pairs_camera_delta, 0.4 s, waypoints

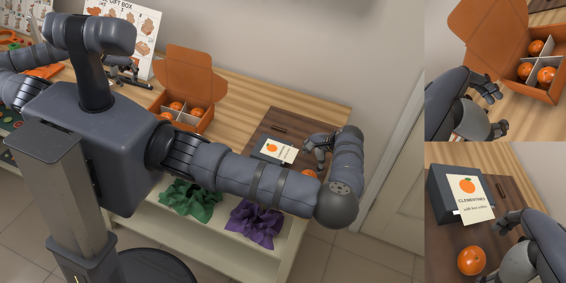R 322 62 1230, -2 71 70, -24 -68 69, 75, tips 15 2 124, 24 91 125, 6 92 125, -10 40 66, -21 39 60. L -315 -222 1421, 10 66 74, -87 42 -25, 31, tips 15 -24 124, 24 -70 125, 7 -70 125, -10 -40 66, -21 -39 60. Base. Camera 1815, 2 -71 -70

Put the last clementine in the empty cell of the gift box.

R: position x=+0 y=+53 z=+52 rotation rx=-0.1 ry=+0.1 rz=-0.1 grip=-1 thumb thumb_x=+0 thumb_y=+0 thumb_z=+0 index index_x=+0 index_y=+0 index_z=+0 middle middle_x=+0 middle_y=+0 middle_z=+0 ring ring_x=+0 ring_y=+0 ring_z=+0 little little_x=+0 little_y=+0 little_z=+0 | L: position x=-1 y=+0 z=+0 grip=-1 thumb thumb_x=+0 thumb_y=+0 thumb_z=+0 index index_x=+0 index_y=+0 index_z=+0 middle middle_x=+0 middle_y=+0 middle_z=+0 ring ring_x=+0 ring_y=+0 ring_z=+0 little little_x=+0 little_y=+0 little_z=+0 | base forward=+0 left=+0 turn_left=+0.0
